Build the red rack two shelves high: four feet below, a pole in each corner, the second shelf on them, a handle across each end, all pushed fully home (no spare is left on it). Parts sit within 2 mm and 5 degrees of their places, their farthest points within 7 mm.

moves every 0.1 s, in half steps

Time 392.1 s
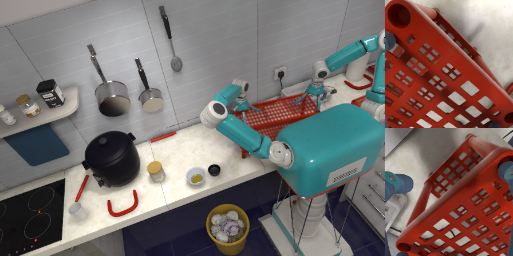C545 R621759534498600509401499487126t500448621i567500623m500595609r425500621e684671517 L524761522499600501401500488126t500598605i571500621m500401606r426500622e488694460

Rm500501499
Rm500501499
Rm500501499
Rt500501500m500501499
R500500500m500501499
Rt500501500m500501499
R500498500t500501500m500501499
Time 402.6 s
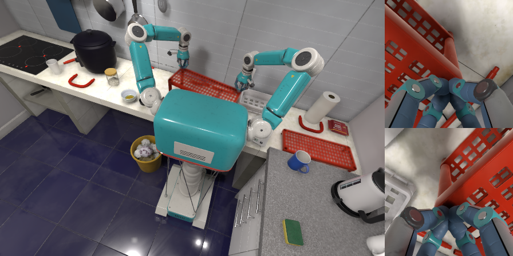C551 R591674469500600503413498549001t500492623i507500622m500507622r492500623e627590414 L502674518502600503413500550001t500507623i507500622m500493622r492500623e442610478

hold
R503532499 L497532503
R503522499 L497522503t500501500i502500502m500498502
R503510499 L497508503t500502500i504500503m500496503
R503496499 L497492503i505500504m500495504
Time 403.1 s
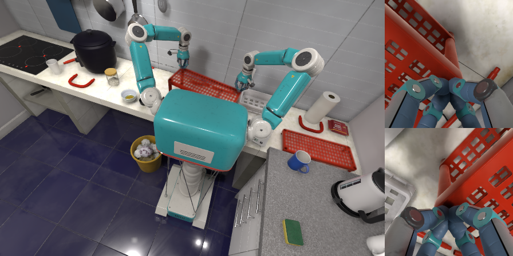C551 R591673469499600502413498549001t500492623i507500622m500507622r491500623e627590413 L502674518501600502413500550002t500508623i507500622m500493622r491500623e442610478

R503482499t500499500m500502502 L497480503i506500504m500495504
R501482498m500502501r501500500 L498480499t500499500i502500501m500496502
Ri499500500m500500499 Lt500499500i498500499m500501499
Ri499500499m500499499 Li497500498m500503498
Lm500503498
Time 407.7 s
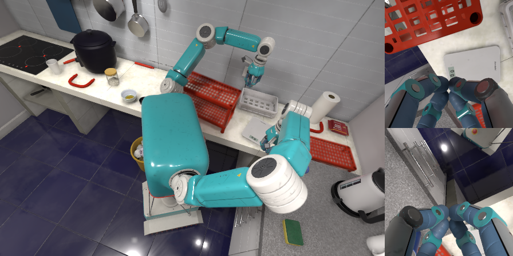C551 R591648345500600500507500600005t500491623i509500623m500509624r491500623e552588285 L597648448500600500506500600004t500509623i509500623m500491624r491500623e531603479

B489463434
B490462441
L500498500 B492461452
R499498502 B494460463
R499496502500498500500 L497498501 B496458478
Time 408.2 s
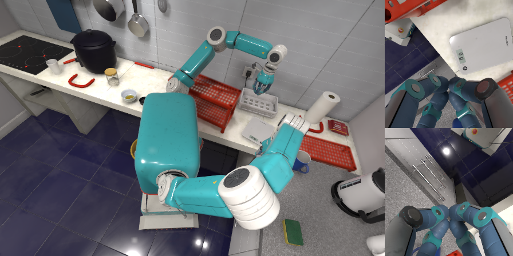C551 R584648332500600500521500598005t500491623i509500623m500509624r491500623e536588278 L605648433500600500521500598004t500509623i509500623m500491624r491500623e545603473

B495457496
R501498503 B489456507
L492494506 B480458500
R489494501 B472460488
B465461490
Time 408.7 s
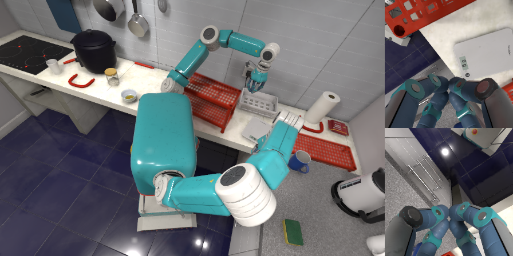C551 R580648336500600500516500599005t500491623i509500623m500509624r491500623e534588280 L595648438500600500516500599004t500509623i509500623m500491624r491500623e532603474

B459462494
B452463497
B446465499
B440467501
B436469503
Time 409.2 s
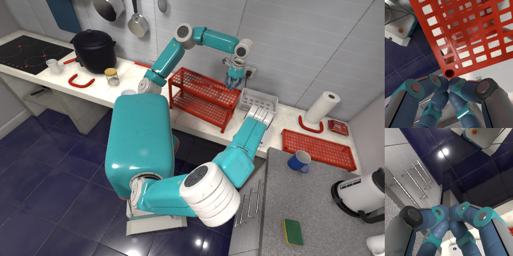C551 R559648339500600500509500600005t500491623i509500623m500509624r491500623e515588280 L568648441500600500509500600004t500509623i509500623m500491624r491500623e499603474

L496498501 B432471505
B429473506
B427475507
B425477508
B425480508
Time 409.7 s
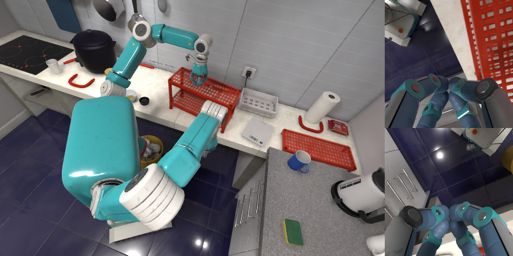C551 R522648341500600500498500600005t500491623i509500623m500509624r491500623e487588278 L518649444500600500498500600004t500509623i509500623m500491624r491500623e450603469

B426482508
R500498500 B427484508
R499498502 B430486507
L499498502 B433488505
B437490504
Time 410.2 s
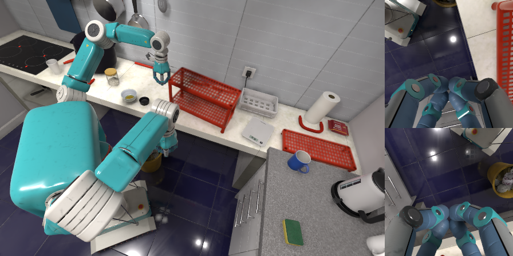C551 R490648339500600500488500599005t500491623i509500623m500509624r491500623e459588273 L476648441500600500488500599005t500509623i509500623m500491624r491500623e402603459

B442492503
B448494501
B454495498
B460497495
B467498493
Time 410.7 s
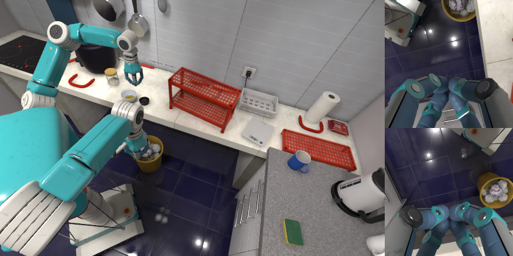C551 R464648336500600500480500598005t500491623i509500623m500509624r491500623e440588267 L443648437500600500480500598005t500509623i509500623m500491624r491500623e370603448

B475498493
B484499492
L502498501 B491499492
hold
hold
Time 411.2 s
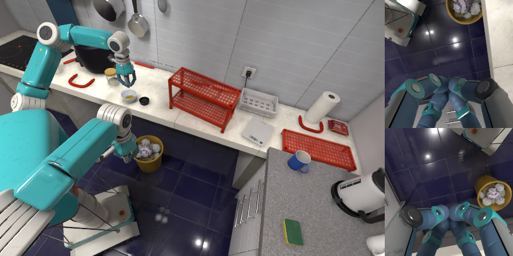C551 R456648332500600500481500598005t500491623i509500623m500509624r491500623e433588263 L435649433500600500481500598005t500509623i509500623m500491624r491500623e364603445

hold
hold
hold
hold
hold
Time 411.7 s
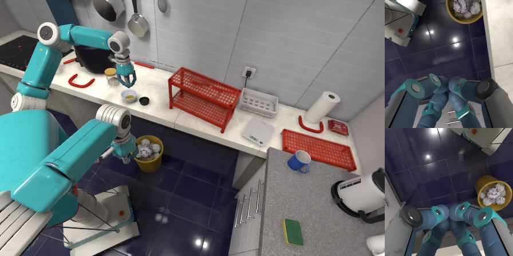C551 R456648331500600500481500598005t500491623i509500623m500509624r491500623e433588263 L436649432500600500481500598005t500509623i509500623m500491624r491500623e364603445

hold
L496500501494502498500t500501500i501500500m500499500r499500500 B500500500
L495502503489504496500t500510500i509500500m500491500r490500500
L492506504480506496500t500517500i518500500m500482500r482500500
L488508505473508493500t500523500i525500500m500475500r475500500
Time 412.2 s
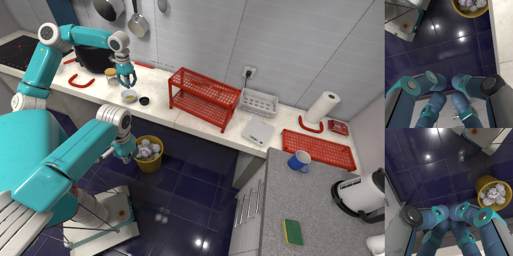C551 R456648331500600500481500598005t500491623i509500623m500509624r491500623e433588263 L435649432502600494483506598013t500514623i513500623m500487624r487500623e362605448

L487510506470508490500t500527500i528500500m500472500r472500500
L487512508468508488500t500525500i526500500m500474500r474500500
L487514508466506487500m500482499
L486514510465504484500m500490499
L487514513468502483500
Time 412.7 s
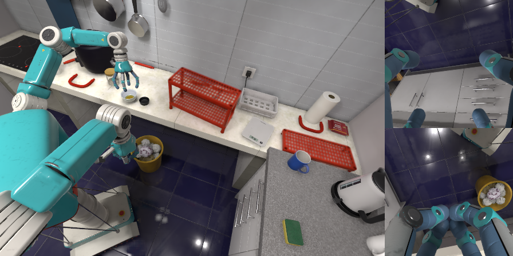C551 R456648331500600500481500598005t500491623i509500623m500509624r491500623e433588263 L432653434511591461493540592082t500548623i547500624m500453623r453500624e353614458

L487512513468502481500
L487510515469500479500
L486512517469496479500
L488510519471494480500
L487510521471492478500
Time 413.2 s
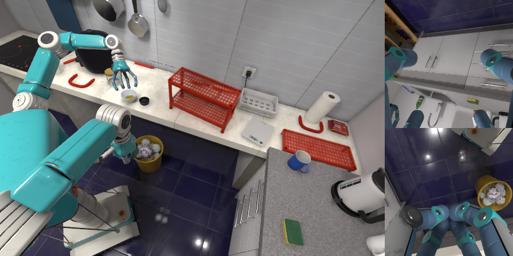C551 R456648331500600500481500598005t500491623i509500623m500509624r491500623e433588263 L429657438527573437502565576084t500549623i548500623m500451623r451500623e342624466

L486508523474488477500
L486508525476486477500
L484508529476484477500
L484508531478482476500
L485508533480478477500
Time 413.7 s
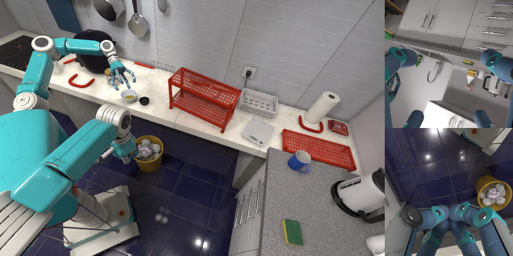C551 R456648331500600500481500598005t500491623i509500623m500509624r491500623e433588263 L426659445548550428508579561084t500549623i548500623m500451623r451500623e328632469

L484510535481476479500
L481510538483474480500
L481510540485472481500
L480512542489472482500
L480514544490470484500
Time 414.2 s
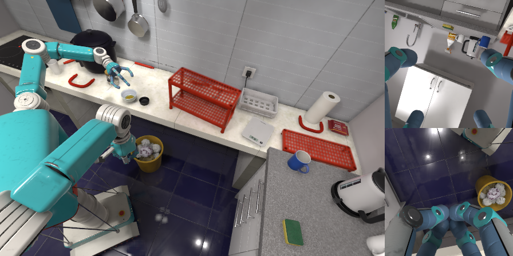C551 R456648331500600500481500598005t500491623i509500623m500509624r491500623e433588263 L422662457574525438512586549084t500549623i548500623m500451623r451500623e314636468

L477514545490468486500
L474516546492466487500
L472518548495464490500
L471518550496464492500
L469518549496464494500
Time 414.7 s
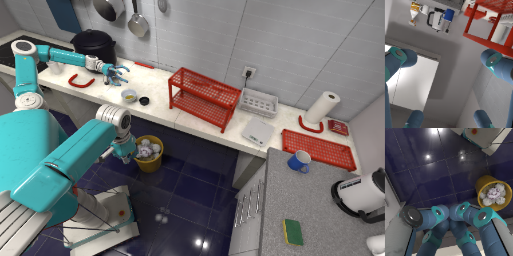C551 R456648331500600500481500598005t500491623i509500623m500509624r491500623e433588263 L416667471593512464506589546084t500549623i548500623m500451623r451500623e303636463

L467520550497464497500
L463522549498464499500
L461524548497464501500e466508483
L461524548499464504500
L462520545501466504500
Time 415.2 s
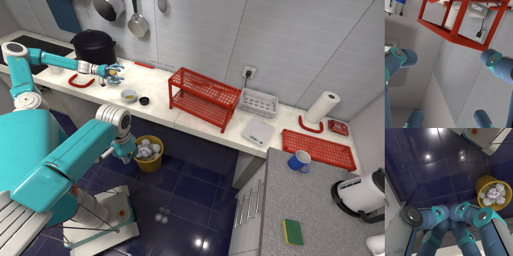C551 R456648331500600500481500598005t500491623i509500623m500509624r491500623e433588263 L407674486599511498491590543084t500549623i548500623m500451623r451500623e294637459

L476514528501480504500
L491502508499494502500
L500498500
hold
L497498503500498500500
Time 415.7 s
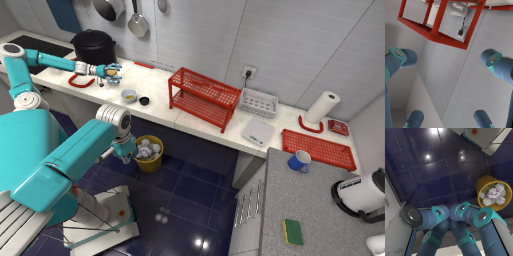C551 R456648331500600500481500598005t500491623i509500623m500509624r491500623e433588263 L404676490599513507485589542084t500549623i548500623m500451623r451500623e292638457

L479508519501484504500
L461520536499472508500
L450524543498466512500
L450522543499466515500
L460518533498474512500e469524479
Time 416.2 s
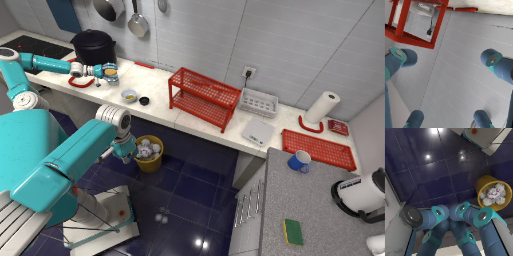C551 R456648331500600500481500598005t500491623i509500623m500509624r491500623e433588263 L394681500593521531468588536084t500549623i548500623m500451623r451500623e284643453

L467512525499482510500e487494487
L467508523499482510500e499470491
L465506524498480512500
L457510528498478514500
L452512533497476516500
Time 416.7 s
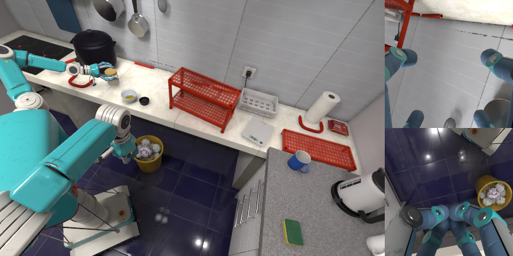C551 R456648331500600500481500598005t500491623i509500623m500509624r491500623e433588263 L386684506584530545455585528084t500549623i548500623m500451623r451500623e284634450

L445512535496472520500
L439514533495472523500
L438514528493474523500
L439512526493476521500
L439510525493476523500
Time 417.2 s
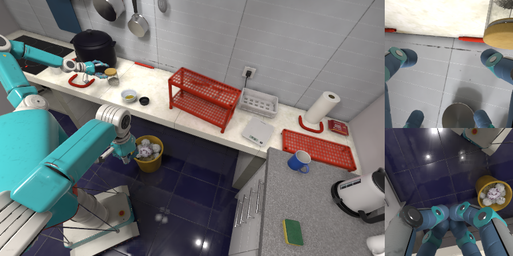C551 R456648331500600500481500598005t500491623i509500623m500509624r491500623e433588263 L370689515564547561434575510084t500549623i548500623m500451623r451500623e291619446

L442510523491478522500
L441512521489480522500
L435514519486480523500
L431516518483480526500
L430516515481480525500
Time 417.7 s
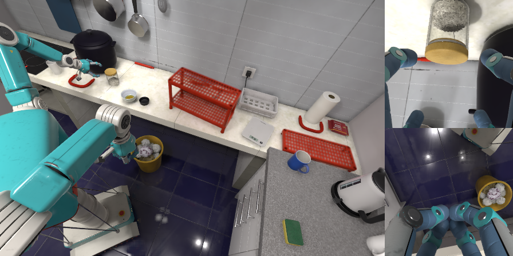C551 R456648331500600500481500598005t500491623i509500623m500509624r491500623e433588263 L351694522536567565419556486084t500549623i548500623m500451623r451500623e308605444

L428516515479482525500
L427518512477484524500
L425518510476484524500e524504512
L426518508474486521500
L427522506471488518500
